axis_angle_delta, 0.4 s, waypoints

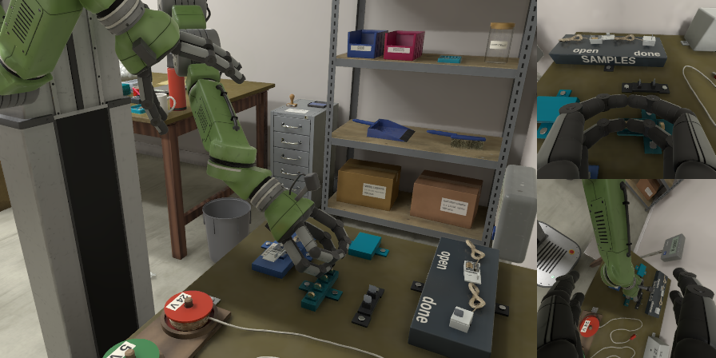R 311 -59 300, 23 60 -76, 73 41 55, 126, tips 18 -74 147, 18 74 147, -18 74 147, -18 -74 147. L 543 3 37, 82 5 -58, 6 -100 0, 0, tips 18 8 130, 18 -6 130, -18 -8 131, -18 8 131. Base. Camera 765 -591 439, -48 79 -38, 85 52 0

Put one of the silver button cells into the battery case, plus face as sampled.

right position: 0.0 0.0 0.0
left position: -2.4 0.3 2.2; gripper: 0.0; thumb: 0.0 -0.1 0.0; index: 0.0 0.2 -0.1; middle: 0.0 0.4 -0.2; ring: 0.0 -0.3 -0.2
base: 0.0 0.0 0.0
